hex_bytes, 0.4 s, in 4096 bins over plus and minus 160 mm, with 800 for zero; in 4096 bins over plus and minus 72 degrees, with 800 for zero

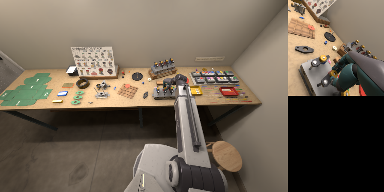R 205 701 592, -1 100 -2, -42 1 91, 16, tips 15 32 122, 24 63 123, 6 64 122, -8 28 67, -17 30 58. Base. Camera 1678, 0 82 58, 100 0 0

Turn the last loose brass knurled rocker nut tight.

8017FA81480280CD07FB38008008008008008008008008008028027EB800800800800800800
